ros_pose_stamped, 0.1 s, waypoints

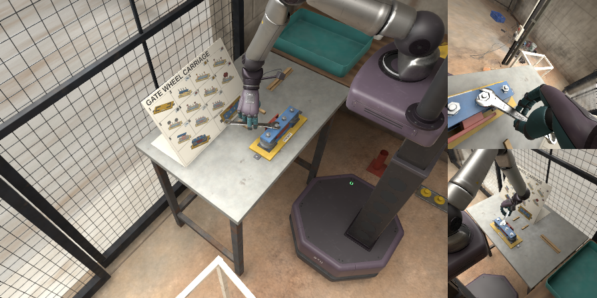R 429 225 882, -2 2 -100, -51 86 2, 13, tips 16 32 125, 24 59 126, 6 60 125, -10 44 56, -22 42 51. Base. Camera -75 898 1883, 42 -42 -81, -76 -65 -6
pose: {position: {x: 0.4290, y: 0.2250, z: 0.8815}, orientation: {x: 0.267, y: -0.964, z: -0.010, w: 0.006}}
gripper: {position: 0.0128}
thumb: {thumb_x: 0.0157, thumb_y: 0.0318, thumb_z: 0.1246}
index: {index_x: 0.0242, index_y: 0.0592, index_z: 0.1255}
middle: {middle_x: 0.0063, middle_y: 0.0600, middle_z: 0.1248}
ring: {ring_x: -0.0101, ring_y: 0.0436, ring_z: 0.0561}
little: {little_x: -0.0221, little_y: 0.0422, little_z: 0.0508}
base: {forward: 0.0000, left: 0.0000, turn_left: 0.000}

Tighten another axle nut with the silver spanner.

pose: {position: {x: 0.4382, y: 0.2088, z: 0.8818}, orientation: {x: 0.164, y: -0.986, z: -0.011, w: 0.005}}
gripper: {position: 0.0006}
thumb: {thumb_x: 0.0176, thumb_y: 0.0496, thumb_z: 0.1187}
index: {index_x: 0.0215, index_y: 0.0473, index_z: 0.1208}
middle: {middle_x: 0.0059, middle_y: 0.0532, middle_z: 0.1217}
ring: {ring_x: -0.0102, ring_y: 0.0437, ring_z: 0.0560}
little: {little_x: -0.0213, little_y: 0.0413, little_z: 0.0508}
base: {forward: -0.0001, left: -0.0002, turn_left: -0.001}
